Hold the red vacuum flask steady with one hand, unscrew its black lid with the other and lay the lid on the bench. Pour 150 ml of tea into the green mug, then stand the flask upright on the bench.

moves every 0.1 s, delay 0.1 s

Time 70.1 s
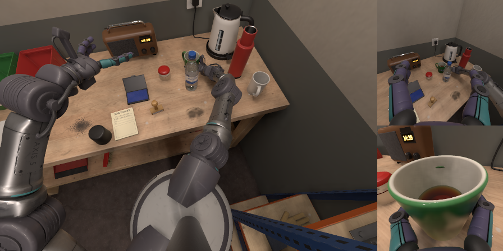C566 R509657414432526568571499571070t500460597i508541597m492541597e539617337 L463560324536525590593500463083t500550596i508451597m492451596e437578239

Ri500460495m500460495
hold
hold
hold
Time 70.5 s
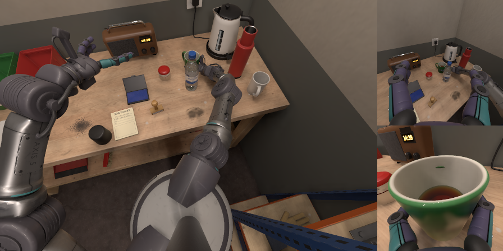C566 R509657415432526568571499571070t500460596i508542597m492541597e539617337 L463560324536525590593500463083t500550596i508451597m492451596e437578239

hold
R500496500e500497500 L500496499e500497500
R500489500e500491500 L500489499e500490500
R500481499e500483500 L500482500e500482500
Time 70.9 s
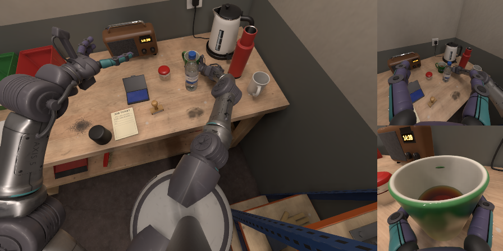C566 R509656415432526568571499571070t500460596i508542597m492541597e539617337 L463560324536525590593500463083t500550596i508451597m492451596e437577239

R500475499e501477500 L500477499e501478500
R500470499e505473499 L500473499e503476501
R501472499e504474499 L500473499e503477501
R500477499e501478500 L501477499e501478500
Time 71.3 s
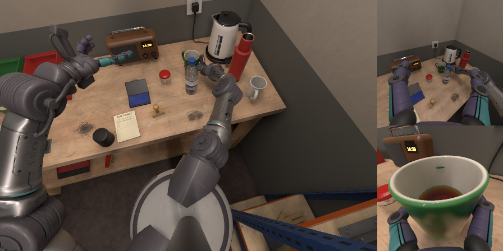C566 R505656413432526569571499570070t500460596i508542597m492541597e536616335 L458559323537525590593500462083t500550596i508451597m492451596e433577238

R500479500e499480500 L500480499e500480500
R500480499e500481500 L500481499e499481500
R500478499e500480500 L500480499e499480500
R501477499e500479500 L500478499e500479500
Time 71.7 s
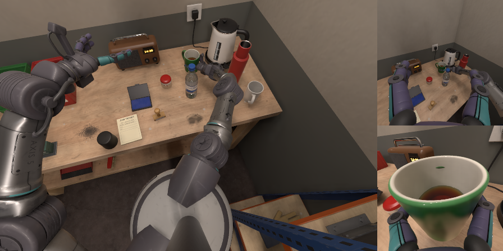C565 R504654413432526569571499571070t500460596i508542597m492541597e536615336 L459558323536525590593500463083t500550596i508451597m492451596e434576238

R500477499e500479500 L500478499e500479500
R500480499e498480500 L500480499e499479499
R500484500e495484501 L500485499e497481498
R500491500e496492501 L500492499e497489499
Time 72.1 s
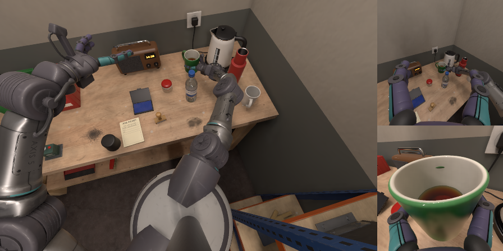C566 R502655411433526569572499570070t500460596i508542597m492541597e532616334 L455559322537525590592500462083t500550596i508451597m492451596e429577237

R500497499
hold
hold
hold
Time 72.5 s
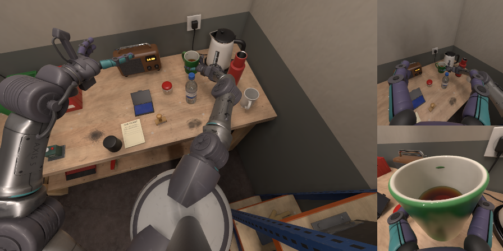C566 R505655411432526568571499571070t500460596i508542597m492541597e536615333 L459558320536525590593500463083t500550596i508451597m492451596e434575235

R506496497
R512494494501501499500
R518492490502501498500
R522491488502501498500
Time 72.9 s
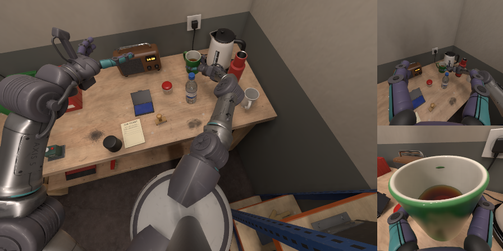C566 R507654409432526569571499570070t500460596i508542597m492541597e539613333 L459558320536525590593500463083t500550596i508451597m492451596e434575235

R527490485503502498500
R531488482503502497500
R534488479503502496500
R536489477504501496500
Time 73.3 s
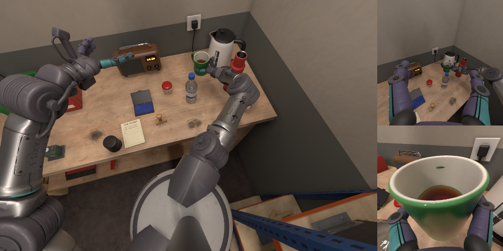C566 R519650403435526572573493568070t500460596i508542597m492541597e549605328 L459558320536525590593500463083t500550596i508451597m492451596e434575235

R536491474504500497500
R535493472503499497500
R534494471503498497500
R533496470503497497500
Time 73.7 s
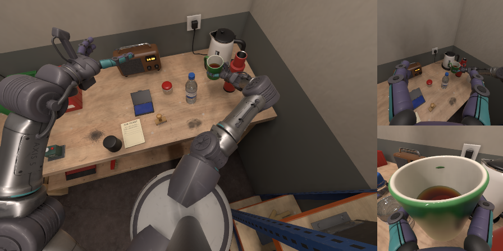C566 R533652392437525574573486567070t500460596i508542597m492541597e556603319 L457563320537525590593500462083t500550596i508451597m492451596e431581235

R533497469503497497500
R533497470503497496500
R535496473504499496500
R538495476504502496500
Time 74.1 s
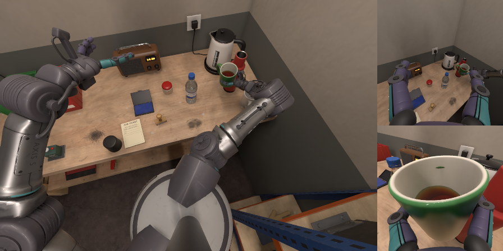C566 R548651378436525573570479569070t500460596i508542597m492541597e561599312 L457563320537525590593500462083t500550596i508451597m492451596e431581235

R539493483503507495500e510497484
R539491491503511494500e510498484
R538489497504513494500
R535488502504514495500
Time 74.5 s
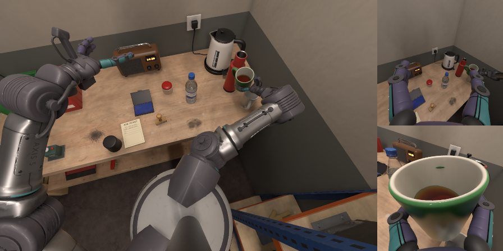C566 R565648371445525580574470560070t500460596i508542597m492541597e565597306 L457563320537525590593500462083t500550596i508451597m492451596e431581235

R531489505503514495500
R528490507502514495500
R524490510503514495500
R519490514503514495500
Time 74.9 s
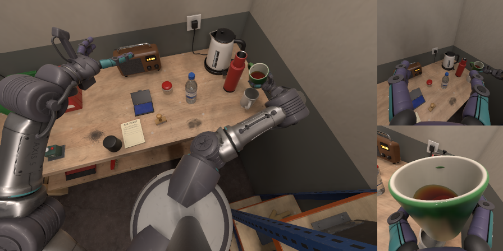C566 R580644373465525590582462542070t500460596i508542597m492541597e567597303 L457563320537525590593500462083t500550596i508451597m492451596e431581235

R513490520502515494500
R507491525502515493500
R501492528502514493500
R498492529502513493500
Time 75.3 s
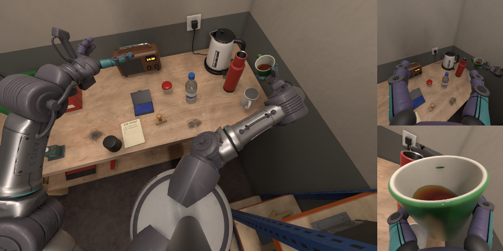C566 R587640382488524596585453522070t500460596i508541597m492541597e566596305 L457563320537525590593500462083t500550596i508451597m492451596e431581235

R496493529501512494500
R495494527501511494500
R495495522501509495500
R496495518500507496500
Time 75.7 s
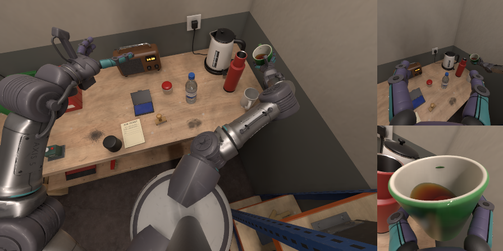C566 R586638395509522597583444505070t500460596i508541597m492541597e563599310 L457563320537525590593500462083t500550596i508451597m492451596e431581235

R497496514500505497500
R497497509501504498500
R498498504
hold
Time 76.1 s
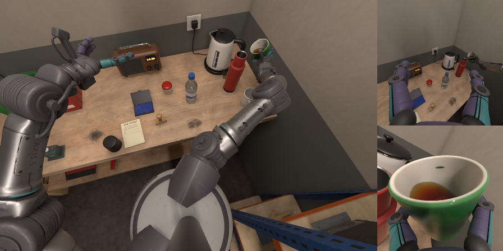C566 R585637401518521596581441498070t500460596i508541597m492541597e560600315 L457563320537525590593500462083t500550596i508451597m492451596e431581235

hold
R497498501500501497500
R494498503499501494500
R493498502499500491500
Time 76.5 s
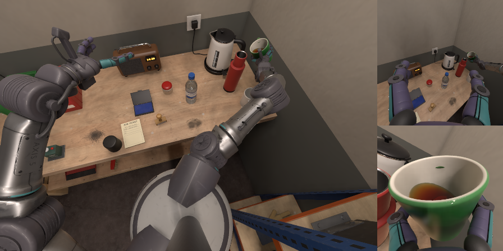C566 R584636402519520596579439497070t500460596i508541597m492541597e559600316 L457563320537525590593500462083t500550596i508451597m492451596e431581235

R495497500500500490500
R495495499500500490500
R495495499500500490500
R495494500500500491500
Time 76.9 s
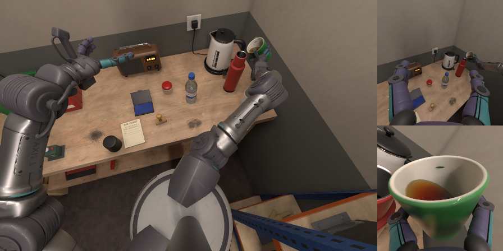C566 R582636403522518596570429497070t500460596i508541597m492541597e557598317 L457563320537525590593500462083t500550596i508451597m492451596e431581235

R495494500500500492500
R497495499500500493500
R499495499500500494500
R499496499500500495500
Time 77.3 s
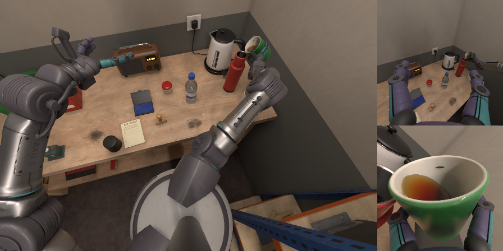C566 R580634403524516596561420498070t500460596i508541597m492541597e555595318 L457563320537525590593500462083t500550596i508451597m492451596e431581235

R499496499500500496500
R500496499500500496500
R500497500500500497500
hold
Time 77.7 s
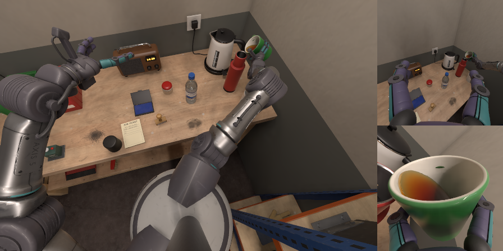C566 R580633403525514596555416498070t500460596i508541597m492541597e555594318 L457563320537525590593500462083t500550596i508451597m492451596e431581235

hold
hold
hold
Rt500545487i500460493m500460493
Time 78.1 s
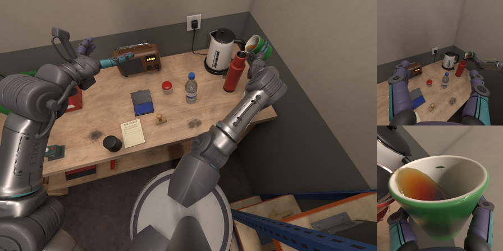C566 R580633403526514596554416498070t500460596i508541597m492541597e554594318 L457563320537525590593500462083t500550596i508451597m492451596e431581235

hold
hold
R500498499500500499500
hold
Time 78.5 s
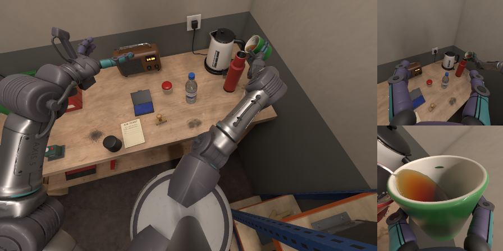C566 R580633403526514596554416498070t500460595i508541597m492540597e554595319 L457563320537525590593500462083t500550596i508451597m492451596e431581235

Rt500547486i500460493m500460493
hold
hold
hold
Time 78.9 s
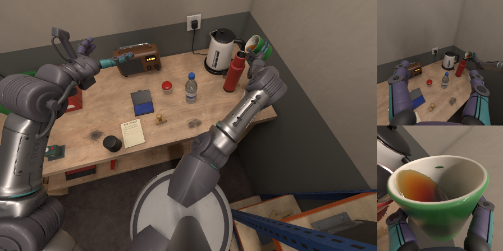C566 R580632403526514596553415498070t500460595i508541597m492540597e554594319 L457563320537525590593500462083t500550596i508451597m492451596e431581235

R500499499
R500500499500500502500
R500501499500500504500
R500502499500500506500
